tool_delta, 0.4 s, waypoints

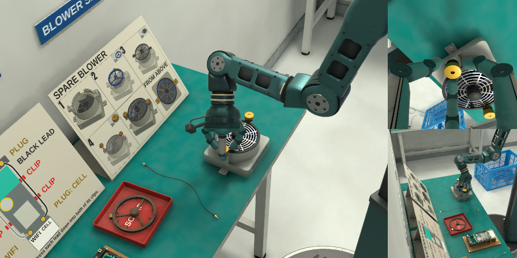R 14 984 912, 0 100 0, 9 0 100, 36, tips 0 -26 152, 23 13 152, -23 13 152. Camera 1076, -5 70 71, 100 7 0

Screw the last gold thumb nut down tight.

R500500499500500500492t500505500i496498500m504498500
